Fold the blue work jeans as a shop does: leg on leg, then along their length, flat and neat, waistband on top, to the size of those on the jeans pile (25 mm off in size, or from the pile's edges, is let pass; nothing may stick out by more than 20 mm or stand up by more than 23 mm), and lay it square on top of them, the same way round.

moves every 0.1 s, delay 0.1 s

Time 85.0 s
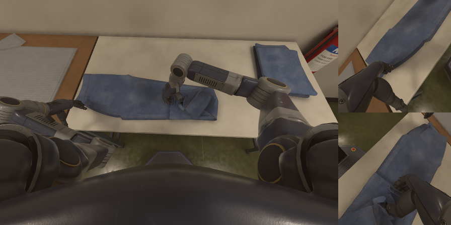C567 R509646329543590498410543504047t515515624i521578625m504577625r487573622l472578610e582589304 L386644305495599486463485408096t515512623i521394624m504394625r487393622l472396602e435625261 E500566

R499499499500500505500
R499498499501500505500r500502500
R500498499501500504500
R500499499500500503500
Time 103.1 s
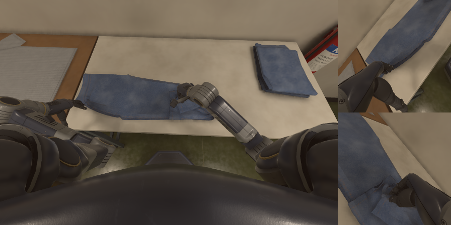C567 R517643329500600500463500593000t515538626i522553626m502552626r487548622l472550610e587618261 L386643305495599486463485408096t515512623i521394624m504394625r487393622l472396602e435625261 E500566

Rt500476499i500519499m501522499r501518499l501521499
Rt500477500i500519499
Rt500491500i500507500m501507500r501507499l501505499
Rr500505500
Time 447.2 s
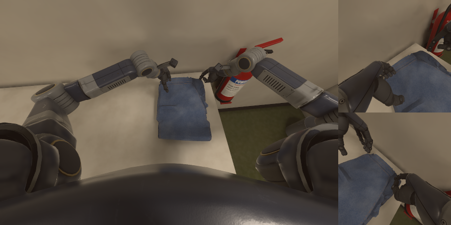C567 R552635345489596475466519592000t532578595i529610622m505540564r490538559l478537555e618577274 L499635347529593480490482402064t515493625i521414625m504413625r488412622l472411609e410589297 E500566

R500499499
hold
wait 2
Rt506503499i500506497m500498508r500499501
Rt516510496i499514492m500506538r500497519l501498506
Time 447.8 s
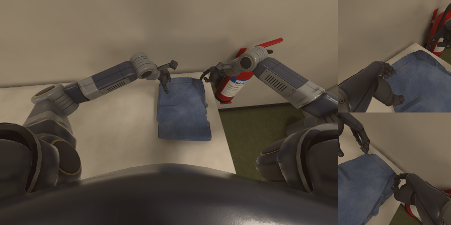C567 R552634345488596475466520592000t532578595i529610622m505540564r490538559l478537555e618577273 L499635346529594480490482402064t515493625i521414625m504413625r488412622l472411609e409590296 E500566

Rt521516490i498526483m499551562r497523554l497508535
Rt517521483i498526479m498602540r493579555l486546549
Rt509518481i499518484m496603506r493604524l480581527
Rt502511488m502565481r495582492l483575502
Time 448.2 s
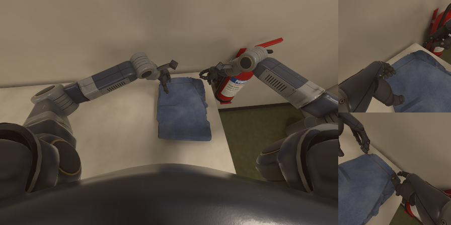C567 R552634345488596475466520592001t554593587i527634607m503583627r488556612l476543589e618577273 L499635346529594480490482402064t515493625i521414625m504413625r488412622l472411609e409590296 E500566

Rt498505494i500504496m501522485l494542485
Rt499501499m502508492r500510492l501511492 L499499499
Rt501500500m501506493r500508492l501505495
R498501499502501500500t499500500l501506494 L497499497501501500500
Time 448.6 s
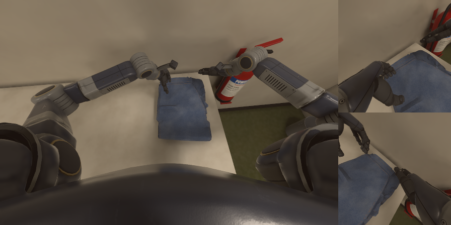C567 R552634345488596475466520592027t556604574i527643597m504649607r483638604l459617591e618577273 L499635346529594480490482402064t515493625i521414625m504413625r488412622l472411609e409590296 E500566

R496504500503501500500t499500500 L494499495
R493507500504502500500m500501499 L490498493500502501500e492495497
R491510500507503499500t495502500 L486497491501503502500
R489513501509504499500t497501500 L482496488501504502500
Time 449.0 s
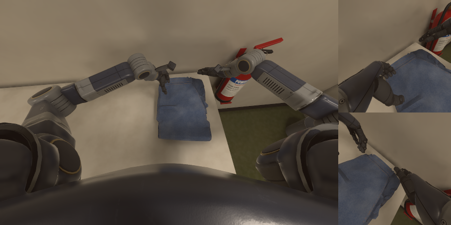C567 R551636346487597479468516593030t556604574i527644597m505653602r483644598l460623585e618579273 L496635344528594480489483402064t515493625i521414625m504413625r488412622l472411609e407589295 E500566

R486516502511504500500t500501500 L479495485501505503500
R484517502512504500500t503499500e491522494 L478495485501505503500
R484517502511504499500 L478496484501505503500
R485518503511505499500t498501500 L477495485501506503500
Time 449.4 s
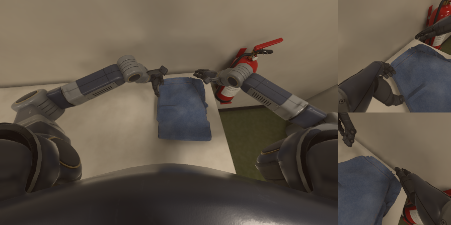C567 R545643348487599495474501597029t555604574i527644597m505653602r483645598l460623585e615587269 L488633339523595480483484403064t515493625i521414625m504413625r488412622l472411609e400588289 E500566

R485518503512505500500t499500500 L477495485501506503500e481490484
R485518503513504500500t501500500 L477495484501505502500e481490482
R485518502512504499500t501500500 L477495484501505502500e482491480
R485518502512505499500t499500500 L478495485501506503500
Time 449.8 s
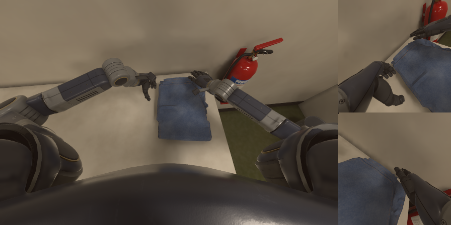C567 R538652350488598516481482597029t556604574i527644597m505653602r483645598l460623585e605606261 L476631331517597481474485404064t515493625i521414625m504413625r488412622l472411609e389583278 E500566

R485518503512505499500t501500500 L478496485501506503500
R486518503512505499500t499500500 L478496485501505503500
R487517502511504499500t500501500 L479495486502505503500
R488514502509504499500 L483496487501504502500
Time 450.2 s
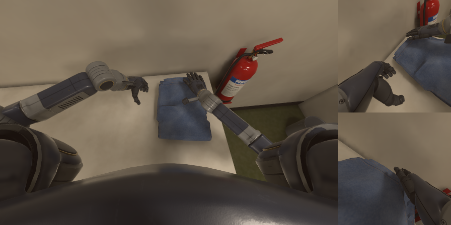C567 R532659352490594531488467594030t557604574i527644597m505653602r483645598l460623585e593617252 L467629326512598481468486406064t515493625i521414625m504413625r488412622l472411609e384581271 E500566

R491511502508503500500 L487497490500503502500
R494507501506502500500t501500500 L491498493500502501500
R497504500 L494499496500501501500
R499502499
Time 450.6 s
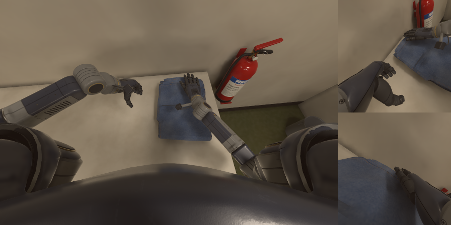C567 R528664354492590543492457590030t556604574i527644597m505653602r483645598l460623585e580624244 L461628322509598482464486408064t515493625i521414625m504413625r488412622l472411609e381578264 E500566

R501501499501500500500
R501500499t498501500 L501499499
hold
hold
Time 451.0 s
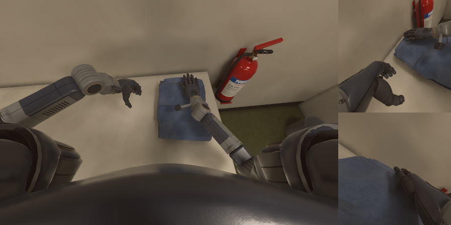C567 R527665354492590544492456589030t557604574i527644597m505653602r483645598l460623585e578624243 L460628321508598482463486408064t515493625i521414625m504413625r488412622l472411609e380578263 E500566

Rt500500501
R502499499t501499500
L502500499
Rt499500500
Rt498501500
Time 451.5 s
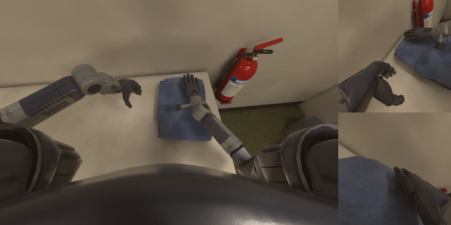C567 R528665354493590544492456589031t558603574i527644597m505653602r483645598l460623585e579624244 L461628321508598482463486408064t515493625i521414625m504413625r488412622l472411609e381578263 E500566

Rt499501500
Rt499501500 L500499499
R500501500t501500500
R500503500501500500500
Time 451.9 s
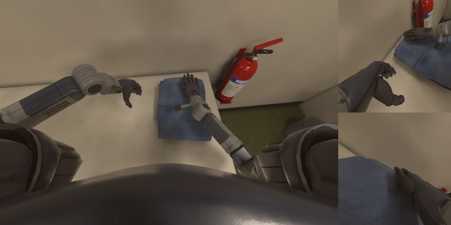C567 R528665354493590544492456589030t556604574i527644597m505653602r483645598l460623585e579624244 L461628321508598482463486408064t515493625i521414625m504413625r488412622l472411609e381578263 E500566

R500504500t499500500
R501505501501500500500
R500505501t500500501
R500505499501500500500
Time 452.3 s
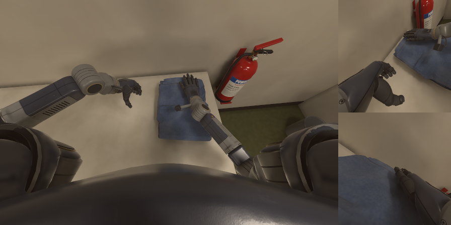C567 R528667355493589545492455589029t555604574i527644597m505653602r483645598l460623585e576625243 L461628322508598482463486408064t515493625i521414625m504413625r488412622l472411609e381578263 E500566

R500505499
R501505499
R501505499t499500499
R500505498
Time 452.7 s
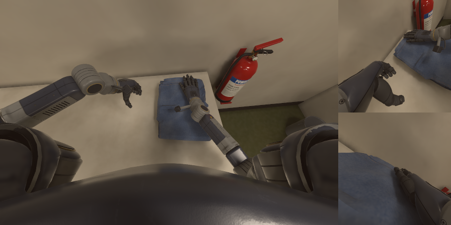C567 R528670355493589545492454588030t556603575i527644597m505653602r483645598l460623585e574625242 L461628322508598482463486408064t515493625i521414625m504413625r488412622l472411609e381578263 E500566

R500505498
R501505499
R501505499t500501500
R501505499t499501500
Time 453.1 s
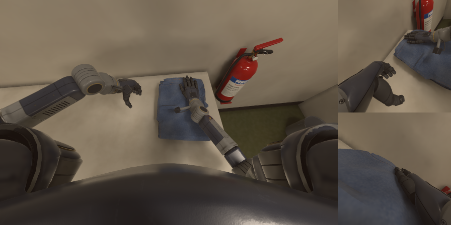C567 R527672355492589545492454588030t555604574i527644597m505653602r483645597l460623585e573626242 L461628322508598482463486408064t515493625i521414625m504413625r488412622l472411609e381578263 E500566

R501505499t500501500
R501505499
R501504499
R501505499t500499501i500499501
